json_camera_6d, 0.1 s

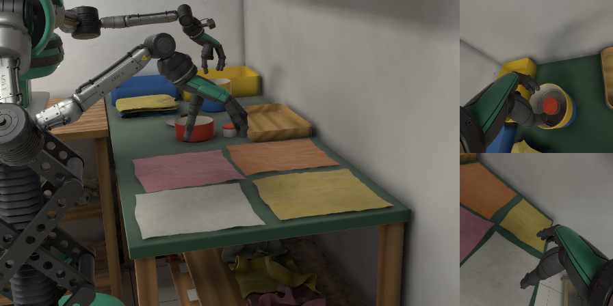R -34 -43 1306, 4 95 31, 98 -10 19, 96, tips 15 -12 123, 21 106 124, 4 106 125, -13 107 122, -28 104 102. L -60 -300 2157, 4 95 31, -67 25 -70, 53, tips 15 -13 124, 24 -81 125, 7 -81 125, -10 -40 66, -21 -39 59. Base. Camera 533, -4 -95 -31
{"right": {"position": [-0.034, -0.043, 1.306], "rotation": [-0.208, -0.297, 0.932, 0.977, -0.100, 0.186], "gripper": 0.096, "thumb": [0.015, -0.012, 0.123], "index": [0.021, 0.106, 0.124], "middle": [0.004, 0.106, 0.125], "ring": [-0.013, 0.107, 0.122], "little": [-0.028, 0.104, 0.102]}, "left": {"position": [-0.060, -0.300, 2.157], "rotation": [0.743, 0.174, -0.646, -0.667, 0.254, -0.700], "gripper": 0.053, "thumb": [0.015, -0.013, 0.124], "index": [0.024, -0.081, 0.125], "middle": [0.007, -0.081, 0.125], "ring": [-0.010, -0.040, 0.066], "little": [-0.021, -0.039, 0.059]}, "base": [0.000, 0.000, 0.000]}

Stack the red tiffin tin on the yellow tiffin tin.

{"right": {"position": [-0.034, -0.043, 1.306], "rotation": [-0.208, -0.297, 0.932, 0.977, -0.101, 0.186], "gripper": 0.096, "thumb": [0.015, -0.012, 0.123], "index": [0.021, 0.106, 0.124], "middle": [0.004, 0.106, 0.125], "ring": [-0.013, 0.107, 0.122], "little": [-0.028, 0.104, 0.102]}, "left": {"position": [-0.060, -0.299, 2.157], "rotation": [0.743, 0.175, -0.646, -0.668, 0.253, -0.700], "gripper": 0.053, "thumb": [0.016, -0.013, 0.124], "index": [0.024, -0.082, 0.125], "middle": [0.007, -0.080, 0.125], "ring": [-0.010, -0.040, 0.066], "little": [-0.021, -0.039, 0.060]}, "base": [0.000, 0.000, 0.000]}
